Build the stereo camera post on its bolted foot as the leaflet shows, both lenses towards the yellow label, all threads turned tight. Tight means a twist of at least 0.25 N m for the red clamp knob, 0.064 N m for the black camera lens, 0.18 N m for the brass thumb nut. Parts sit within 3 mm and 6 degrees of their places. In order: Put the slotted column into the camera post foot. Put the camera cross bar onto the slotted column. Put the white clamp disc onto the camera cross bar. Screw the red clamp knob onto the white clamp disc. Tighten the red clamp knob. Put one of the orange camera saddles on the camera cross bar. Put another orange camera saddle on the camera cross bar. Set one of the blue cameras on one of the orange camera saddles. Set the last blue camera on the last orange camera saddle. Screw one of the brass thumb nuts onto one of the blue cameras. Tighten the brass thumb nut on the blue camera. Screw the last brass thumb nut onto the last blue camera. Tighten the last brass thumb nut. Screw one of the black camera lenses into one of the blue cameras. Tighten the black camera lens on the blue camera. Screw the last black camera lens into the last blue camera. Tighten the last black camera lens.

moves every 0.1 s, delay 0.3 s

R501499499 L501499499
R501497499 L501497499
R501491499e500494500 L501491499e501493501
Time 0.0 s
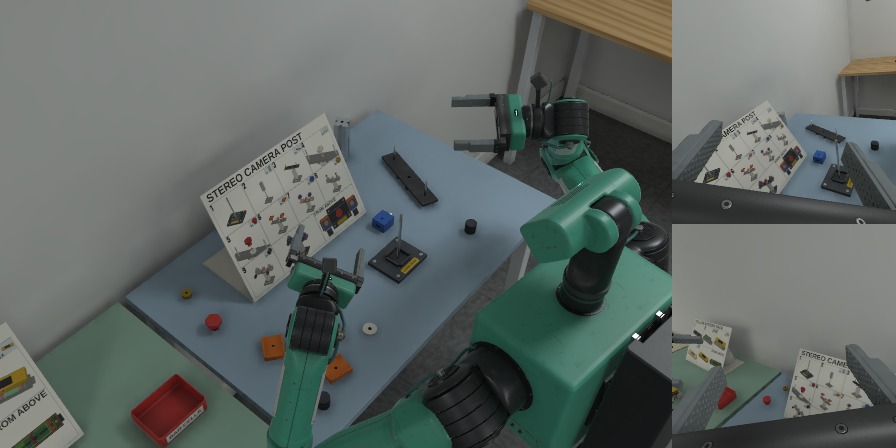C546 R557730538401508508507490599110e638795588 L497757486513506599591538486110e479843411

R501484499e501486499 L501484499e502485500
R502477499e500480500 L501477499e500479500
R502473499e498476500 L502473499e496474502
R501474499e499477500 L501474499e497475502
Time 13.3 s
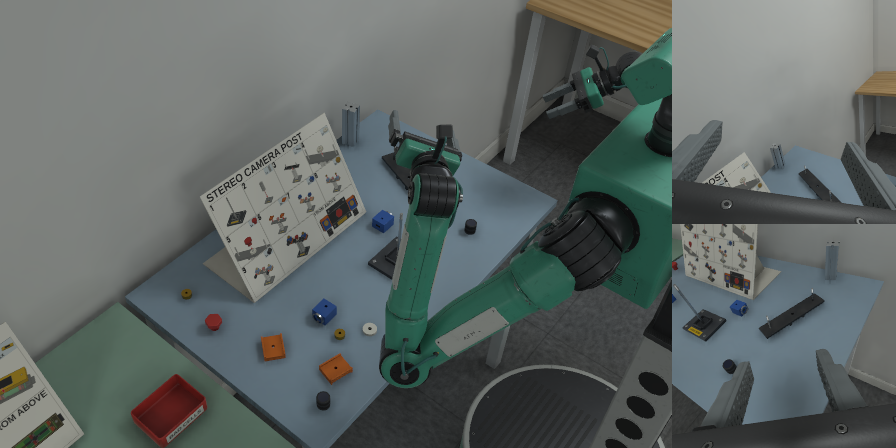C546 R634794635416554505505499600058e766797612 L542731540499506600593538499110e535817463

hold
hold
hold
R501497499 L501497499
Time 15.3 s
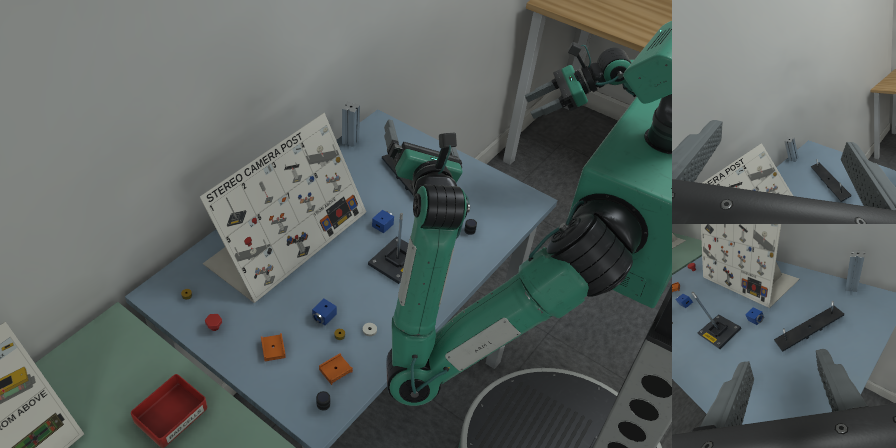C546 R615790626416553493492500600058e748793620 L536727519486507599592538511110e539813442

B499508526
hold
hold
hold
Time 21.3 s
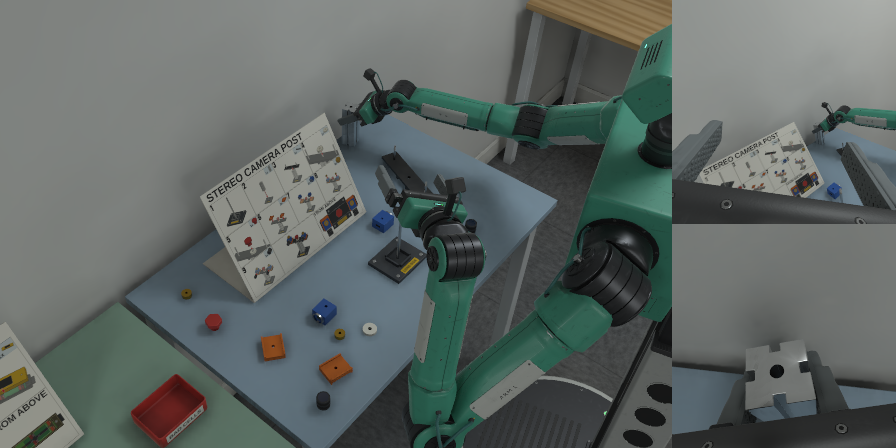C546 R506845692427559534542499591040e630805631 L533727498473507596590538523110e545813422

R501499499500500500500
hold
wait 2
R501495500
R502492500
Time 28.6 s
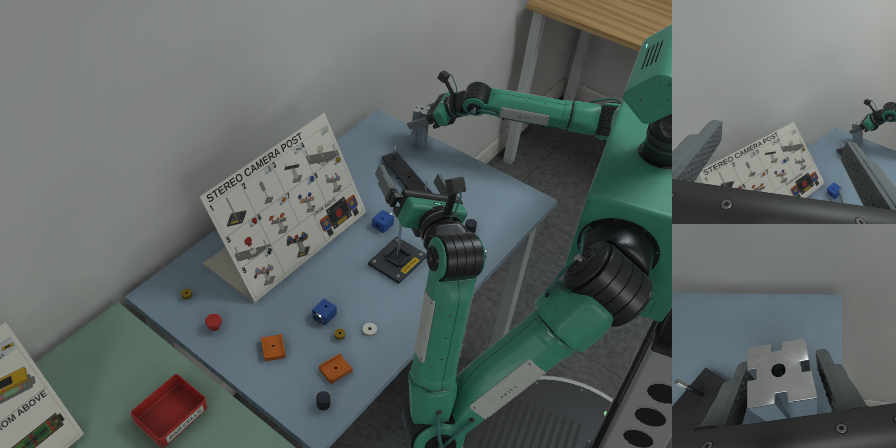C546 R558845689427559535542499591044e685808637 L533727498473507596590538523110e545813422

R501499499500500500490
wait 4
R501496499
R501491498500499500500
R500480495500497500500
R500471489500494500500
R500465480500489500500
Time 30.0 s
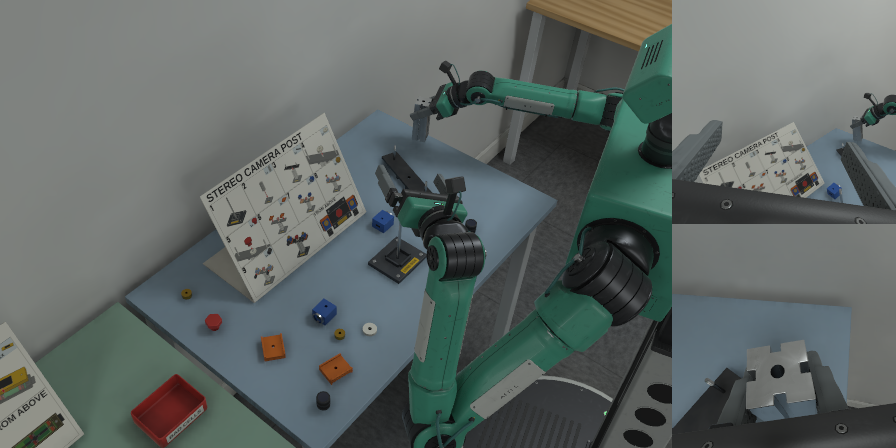C546 R557832683424559525530499595040e690798643 L533727498473507596590538523110e545813422

R500472453500482500500
R500474452500482500500
R501475450500481501500
R501478449500481501500
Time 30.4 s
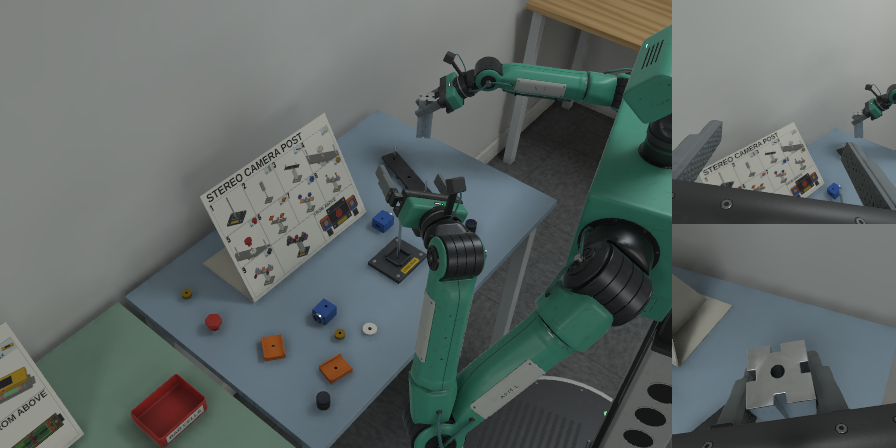C546 R557819665420560505505499600040e693789648 L533727498473507596590538523110e545813422

R501480448500482500500
R501482448500482500500
R502483448500482500500
R502485448499482500500
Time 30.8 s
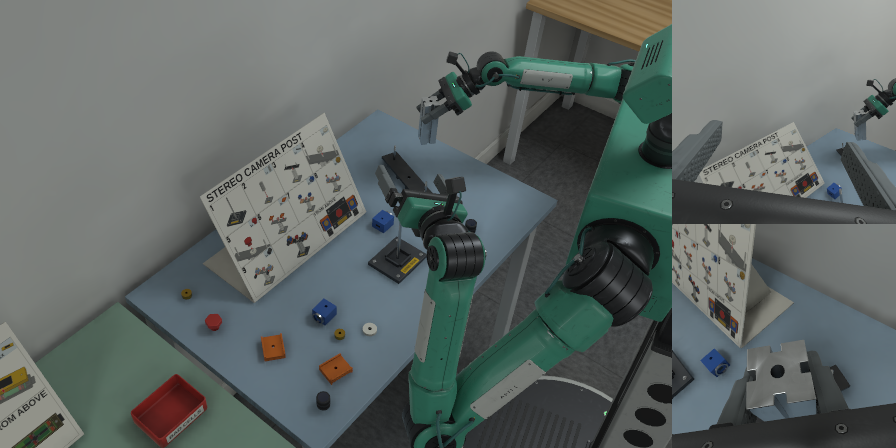C546 R557809643421559483478499597040e692786649 L533727498473507596590538523110e545813422

R502486447499482501500
R503487446500482501500
R503490447500482500500
R503492450500483500500
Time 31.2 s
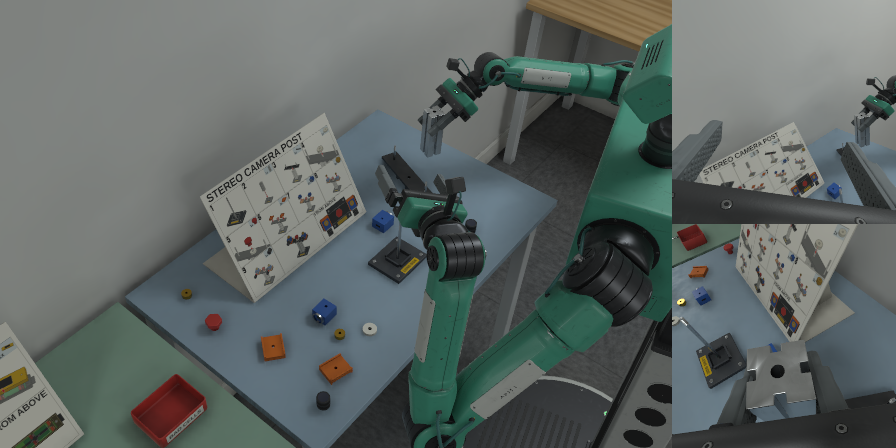C546 R557803621429559462453500588040e686789649 L533727498473507596590538523110e545813422

R503494453500484500500
R503496464500488500500
R503497478500492500500
R502498489
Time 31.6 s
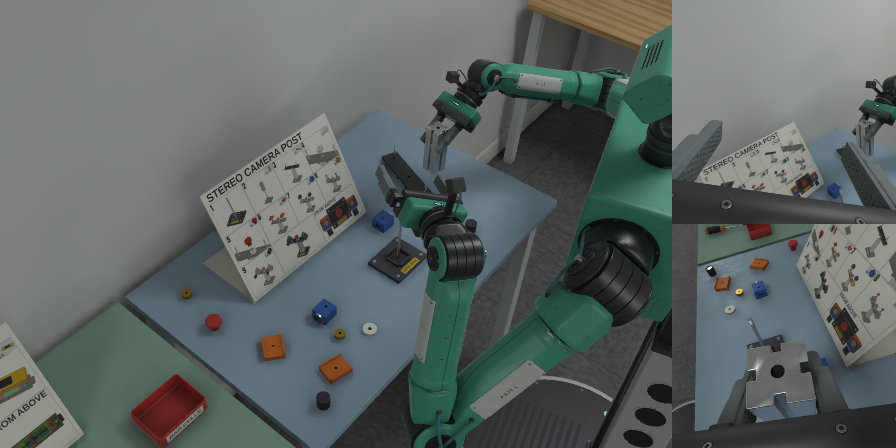C546 R558799598441559445431500573040e676794648 L532727498473507596590538523110e545813422

hold
hold
hold
hold
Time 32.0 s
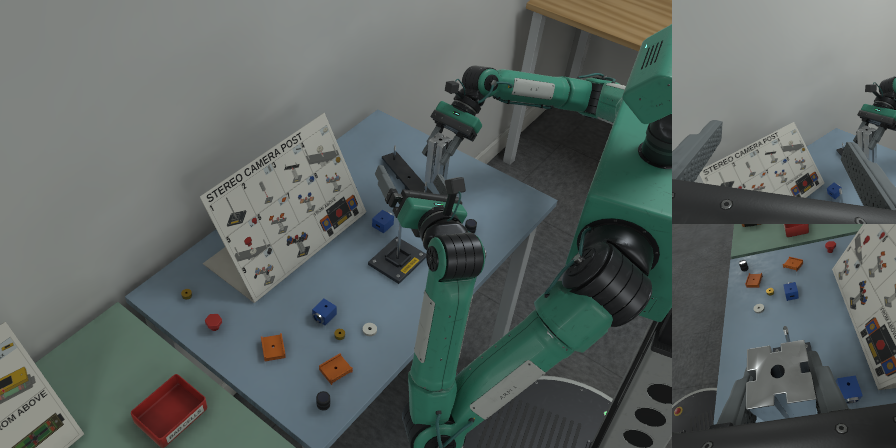C546 R559799590447559439424500565040e672796647 L532727498473507596590538523110e545813422

R498498496
R494498491
R489499485
R484499480
R482499477
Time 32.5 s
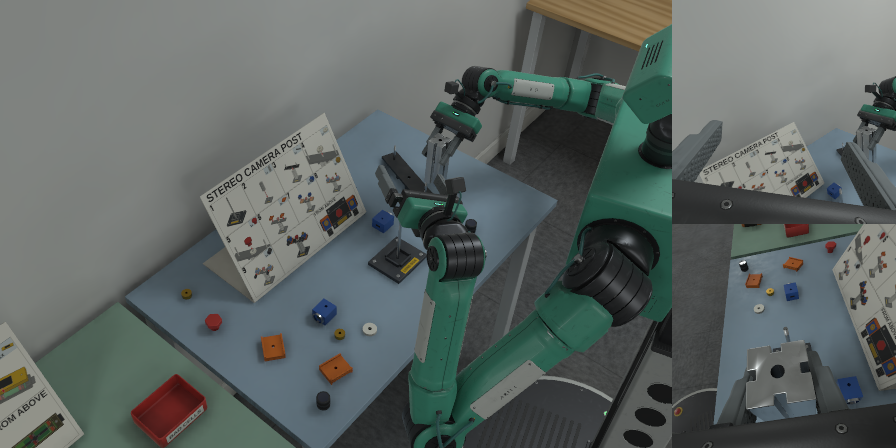C546 R558799589447559439424500565040e670797647 L533727498473507596590538523110e545813422

R481499476
R481499475500500501500
R481499475
R481499476
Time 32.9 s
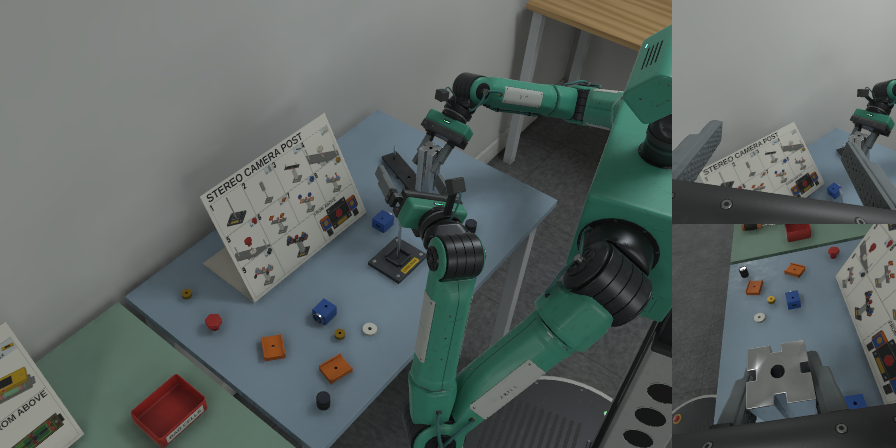C546 R550799580447559439424500565040e658801643 L532727498473507596590538523110e545813422

R482500478
R485500481
R489501485
R494502492
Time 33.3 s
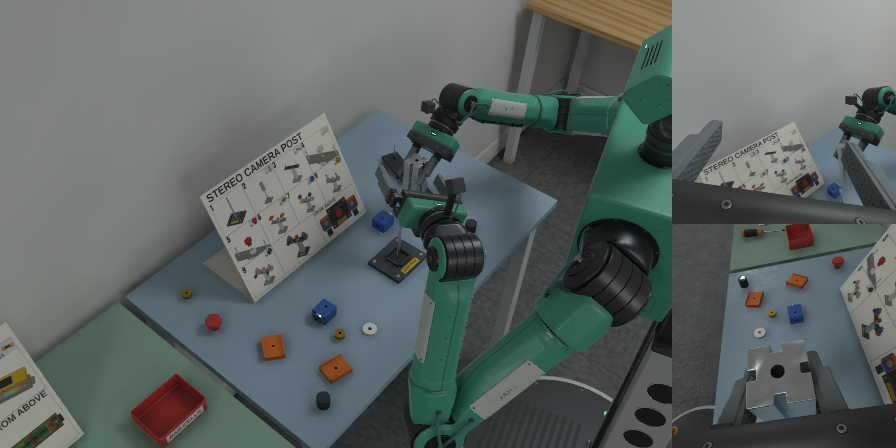C546 R541799570447559439424499565040e646805638 L532727498473507596590538523110e545813422

R498503496
R501504499
R501504500
R501503500
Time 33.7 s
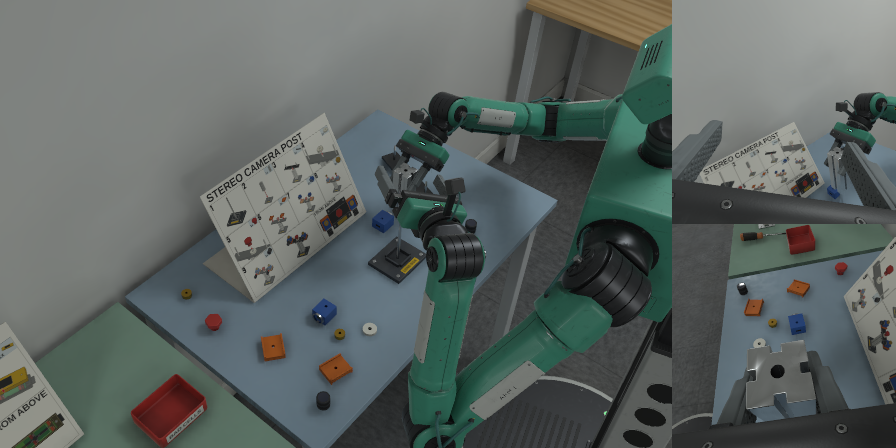C546 R536801564447559439424499565040e641806636 L532727498473507596590538523110e545813422

R501502500
hold
hold
hold
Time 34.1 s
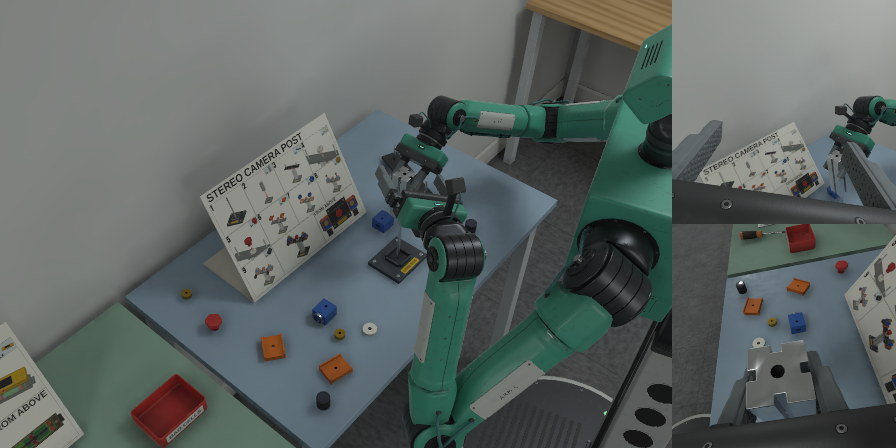C546 R536803564447559439424499565040e642807635 L532727498473507596590538523110e545813422

hold
hold
R502499500
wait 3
R501504500
R501511500
R502520500
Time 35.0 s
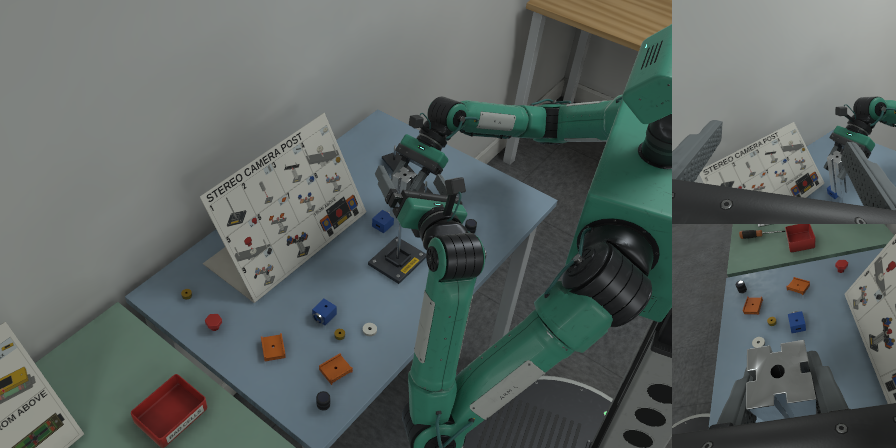C546 R536803564447559439424499565040e642807635 L532727498473507596590538523110e545813422

R502527500
R501531500
R501533499
R501534500
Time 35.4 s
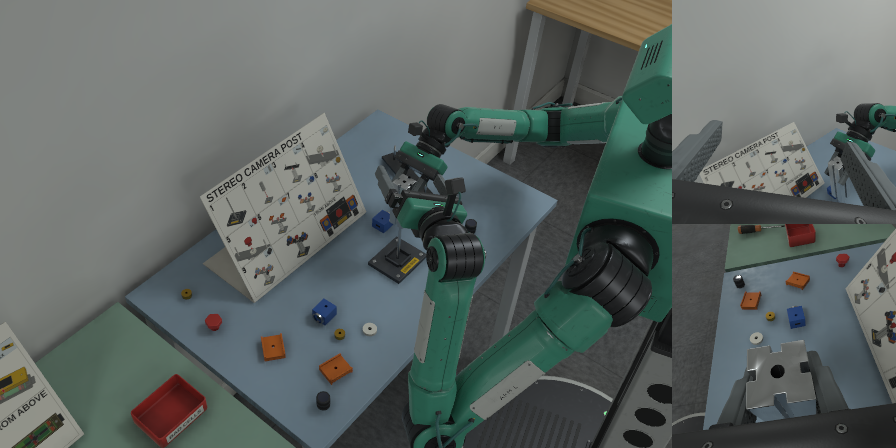C546 R536812564447559439424499565040e645810634 L532727498473507596590538523110e545813422

R501534500e509513490
R501533500
R501530500
R502525500
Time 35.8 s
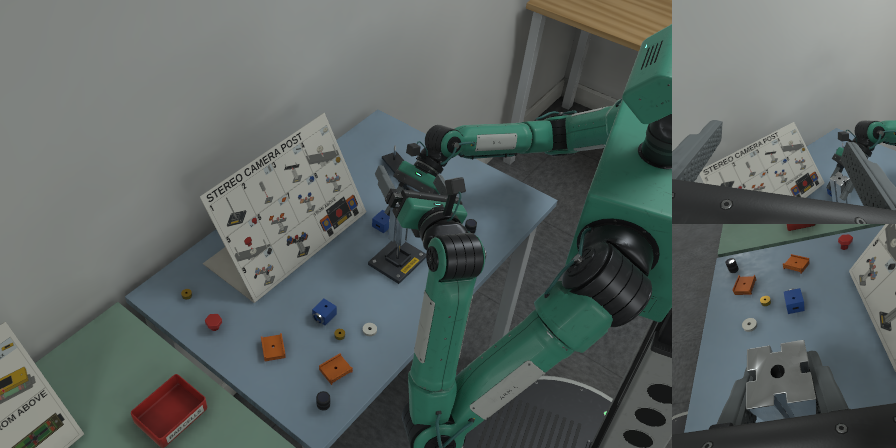C546 R536827564447559439424499565040e650815630 L532727498473507596590538523110e545813422

R501518499
R501512499
R501507500
R501504500
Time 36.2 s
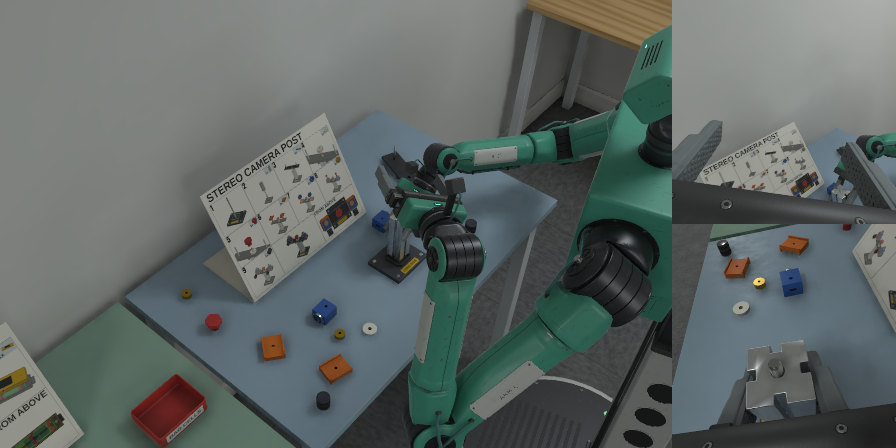C546 R536839564447559439424499565040e653818627 L532727498473507596590538523110e545813422

R501502500
hold
hold
R501499500500500500514
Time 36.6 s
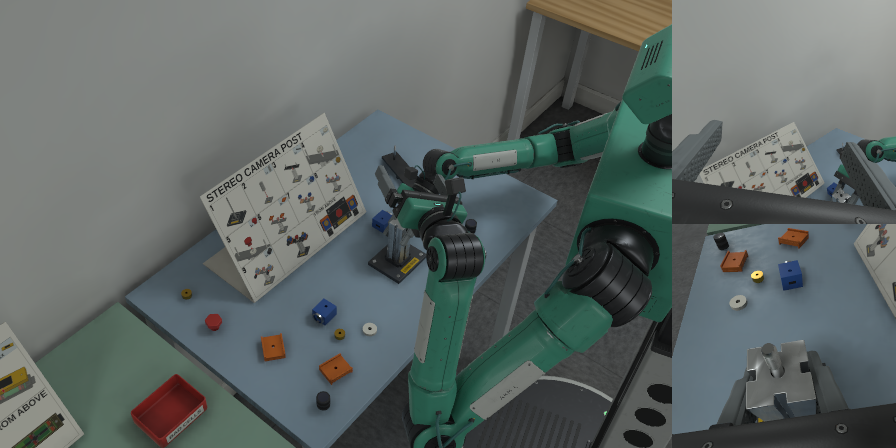C546 R536842564447559439424499565040e653819627 L532727498473507596590538523110e545813422

R501498500
hold
R502498500
R504496503
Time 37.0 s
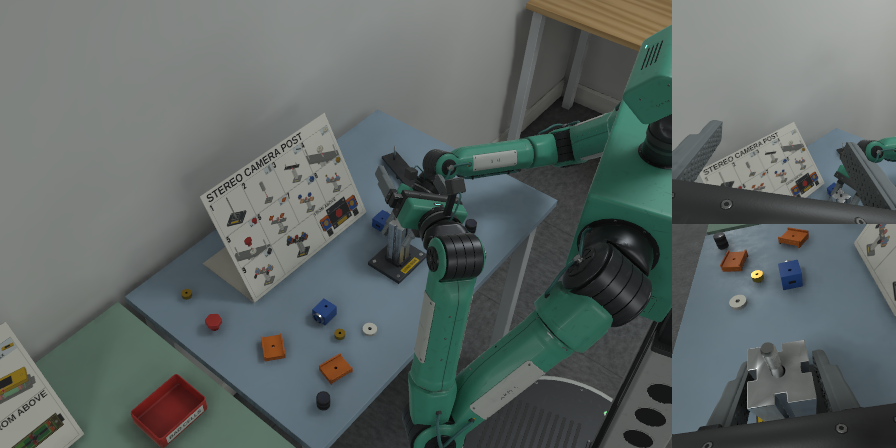C546 R536842564447559439424499565054e653819627 L532727498473506596590538523110e545813422

R507493507
R512487513
R516482518
R518479519
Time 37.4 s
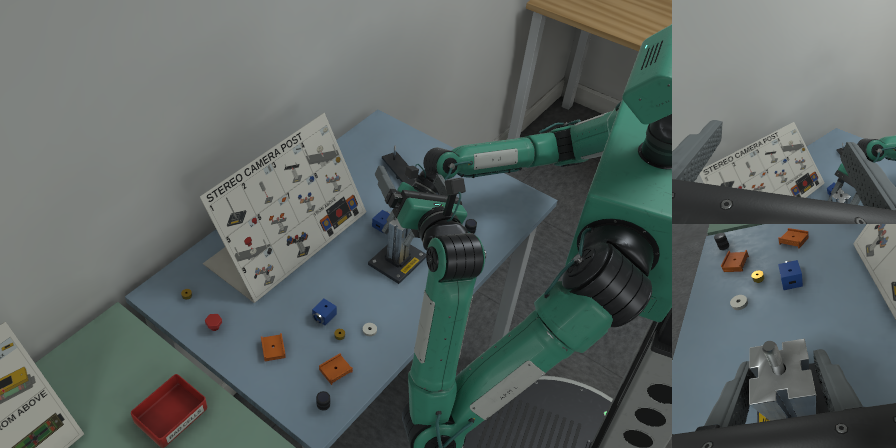C546 R538840565447559439424499565054e654818628 L532727498473506596590538523110e545813422

R519477520500502500500
R519474521500505499500
R520471523501507499500
R523471525501509499500
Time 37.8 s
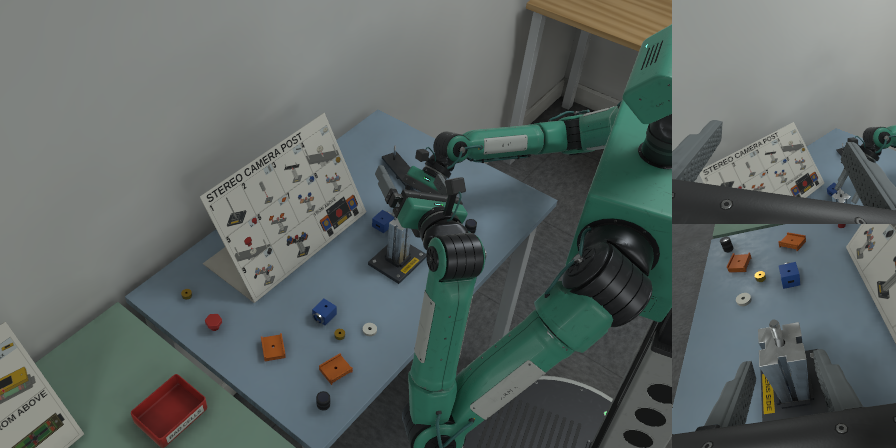C546 R545831574446559440425499566054e662813635 L532727498473506596590538523110e545813422

R527471529501511499500
R530474532501512499500
R531478533501511498500
R532480535501511498500
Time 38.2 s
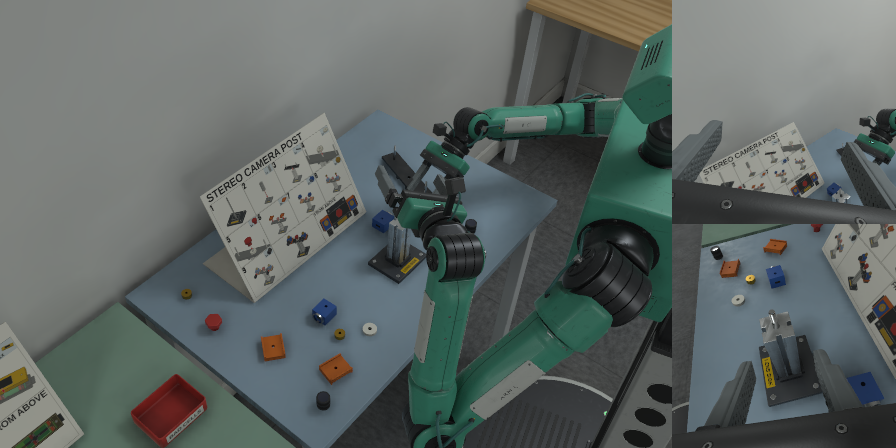C546 R555819586439561449435499576054e675803643 L532727498473506596590538523110e545813422

R533483536501512498500
R534486536501512498500
R534487536501511499500
R530490531501510499500
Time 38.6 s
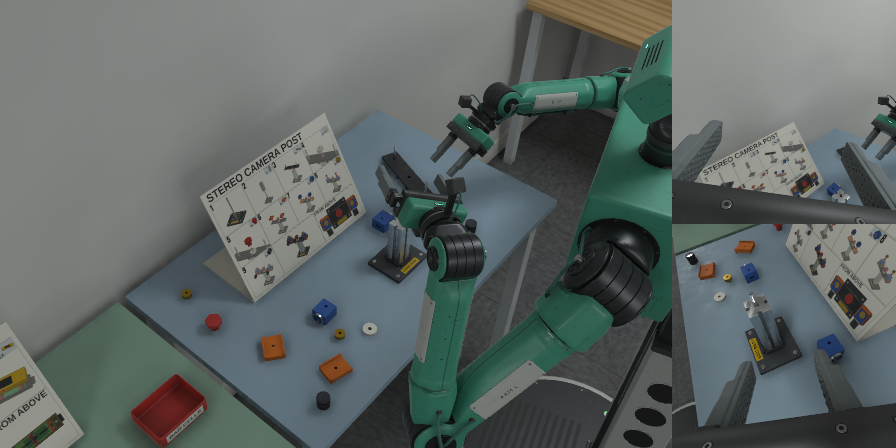C546 R569810601433564462450500587054e694785649 L533727498473506596590538523110e545813422

R525492526501508498500
R523494524500507498500e506405500
R526494527500509499500e502408490
R530494531501510499500
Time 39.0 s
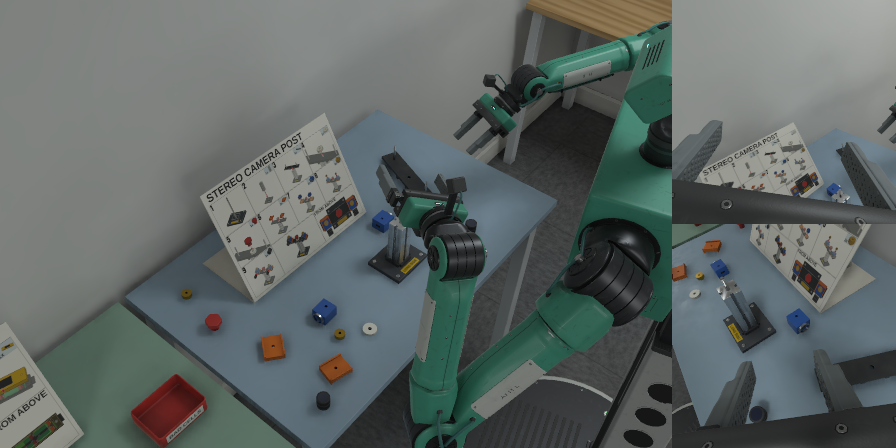C546 R582806615429566473464499593054e709748653 L533727498473506596590538523110e545813422

R526496526501508499500
R518497517501506499500
R509499508
hold
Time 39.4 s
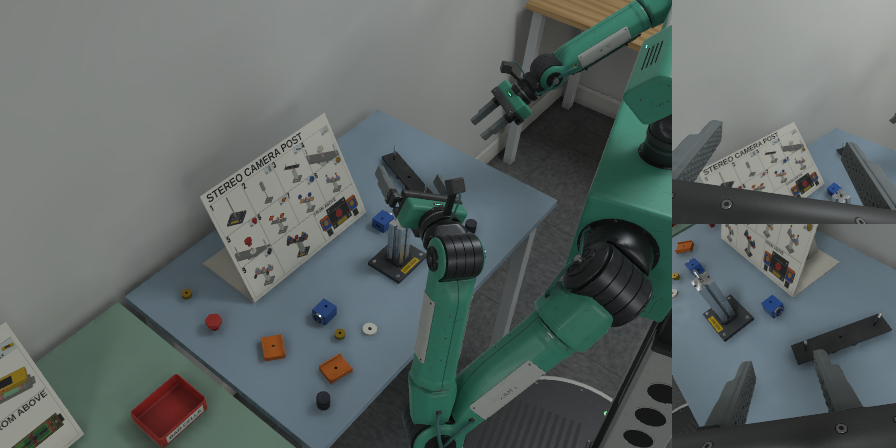C546 R594803628427567483477499597054e710715647 L532727498473506596590538523110e545813422

R500500500
hold
B500501500
B500507495
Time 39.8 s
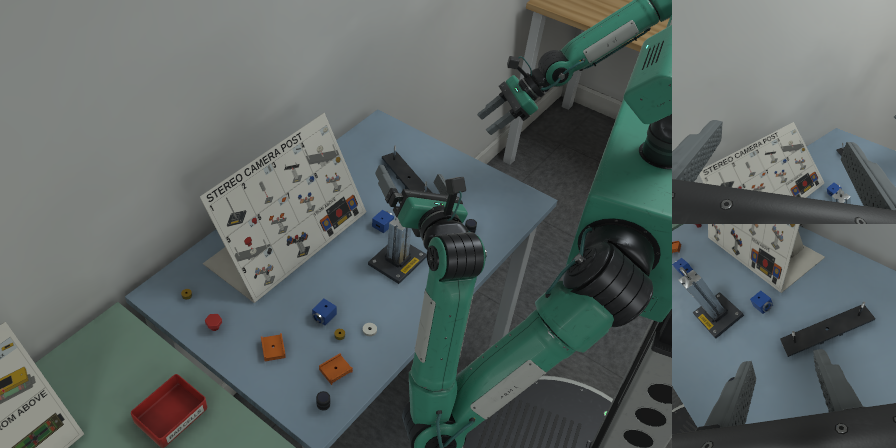C546 R596803630428567485479499598054e711713646 L532727498473507596590538523110e545813422

B500519487
R500498497500500500500 B500533478
R499497494 B501545470
B501553464
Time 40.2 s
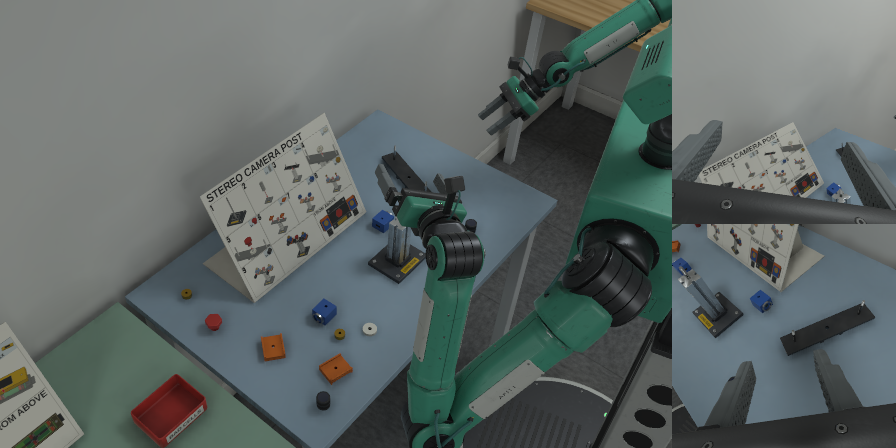C546 R597804629427567486481500598054e712713641 L532727498475507596590538521110e542813420

B501558460
B502560458
B502559459
B502553463
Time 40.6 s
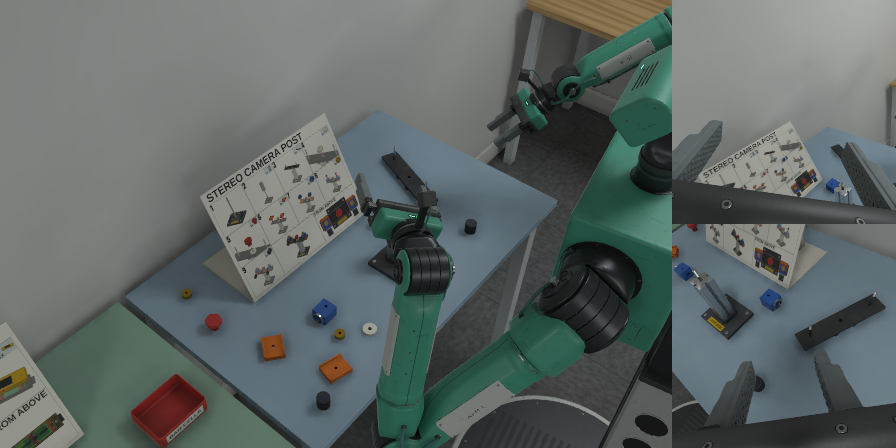C546 R600803613426567494491499600054e717713615 L521727490485506599592538512110e524813413

B501545469
B500534477
B500521485
hold
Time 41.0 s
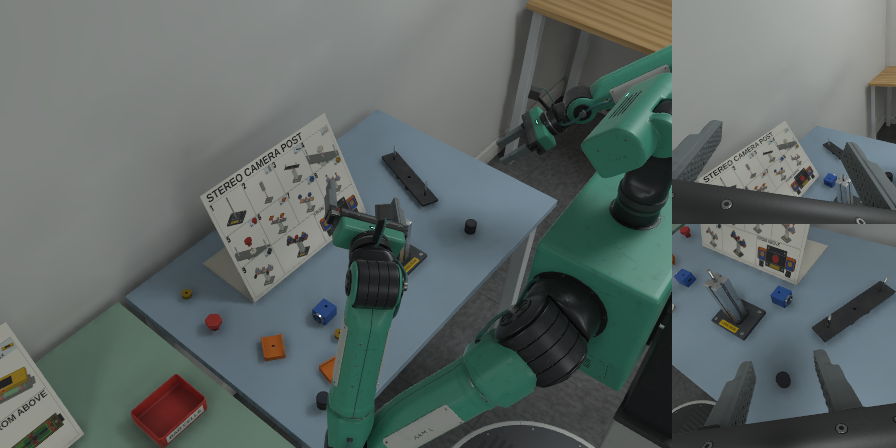C546 R602803598426567503503499600054e719714587 L509727485496506600593538501110e504813408

hold
hold
hold
hold
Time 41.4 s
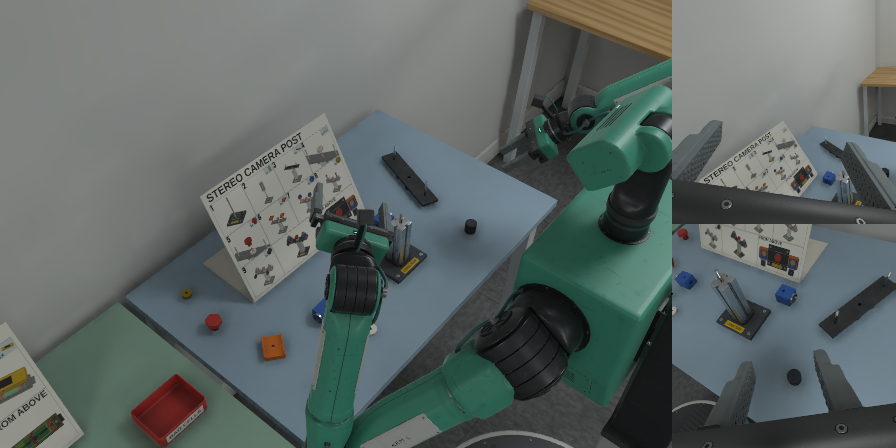C546 R603804595426567505506499600054e719714580 L507727485499507600593538498110e499813408

hold
hold
hold
hold
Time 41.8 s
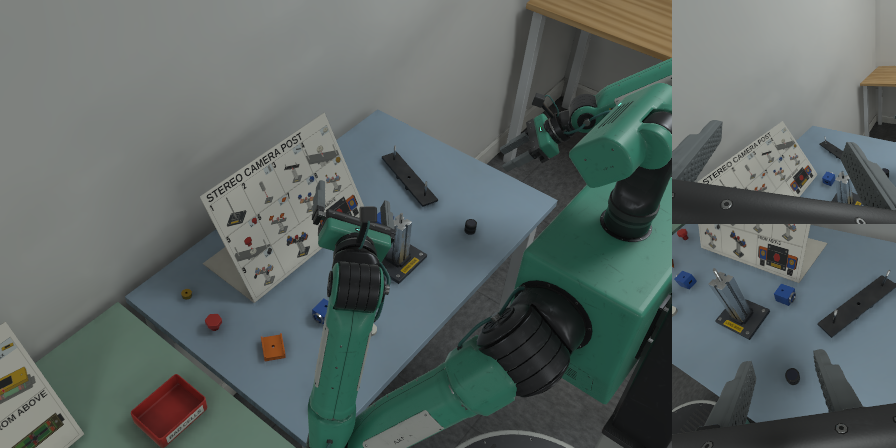C546 R603803595426567505506499600054e719713580 L507727484499506600593538499110e499813408

hold
R496501502500502499514e495503506
R490504507500505498500e498519510
R483509515500509496500
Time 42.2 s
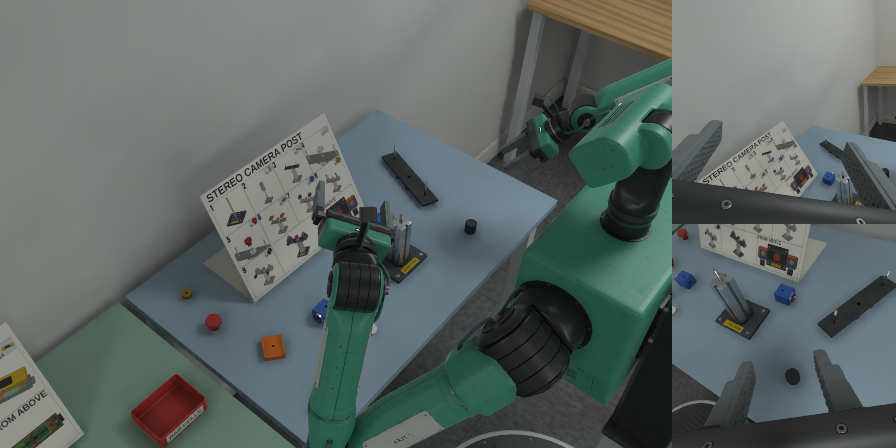C546 R603804596426567504506499600054e719713580 L507727485499507600593538498110e499813408

R477512523500513495500
R474516526499516495500
R474520526499517495500
R473522526498517494500
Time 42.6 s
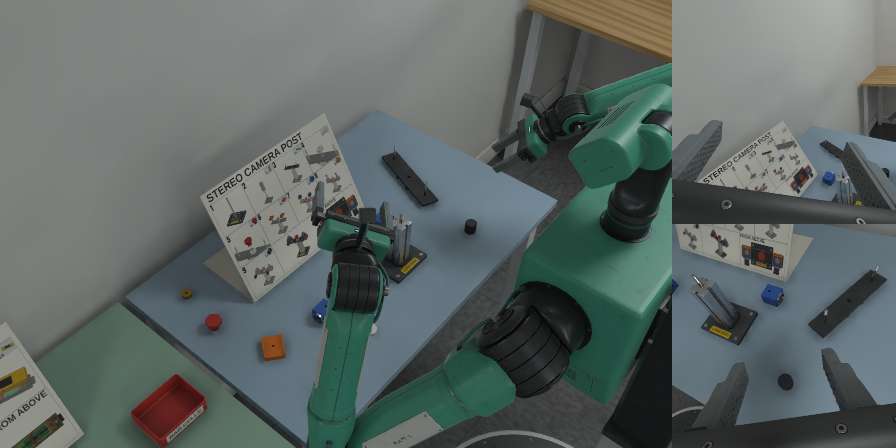C546 R595808602431571513518499598068e719734586 L507727484499507600593538498110e499813408

R473523525498516494500
R473524523498516494500
R474526523498516494500
R475526523497516495500
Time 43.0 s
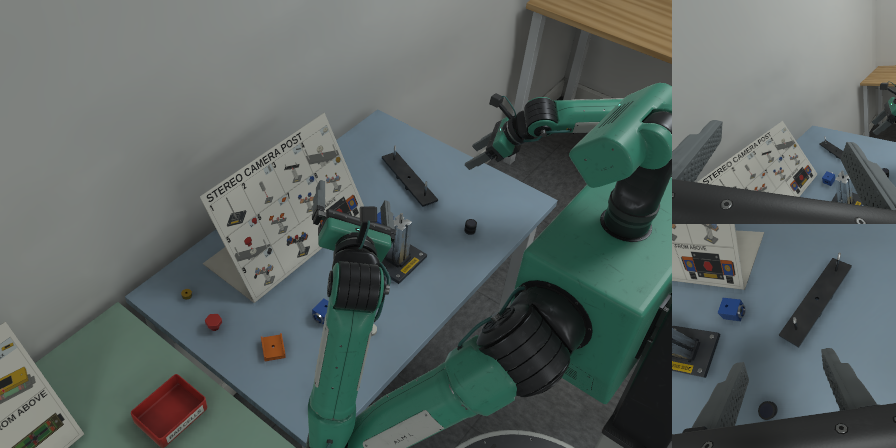C546 R584817614442577527542500591068e708774590 L507727485499507600593538498110e499813408

R475527522497516495500
R476527521497516495500
R476528522496516495500
R477529521496516495500
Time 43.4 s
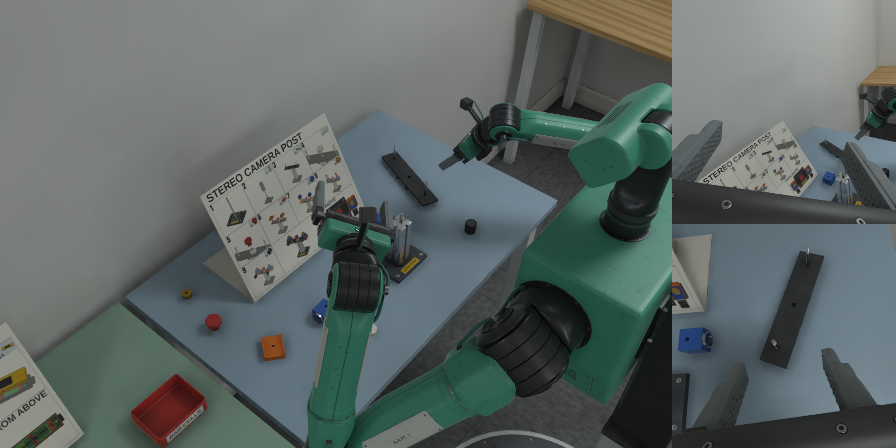C546 R572829625457583536563499578068e687795591 L507727485499507600593538499110e499813408

R477529521496516496500
R479528519496515496500
R481526517496513497500
R486520513497510498500
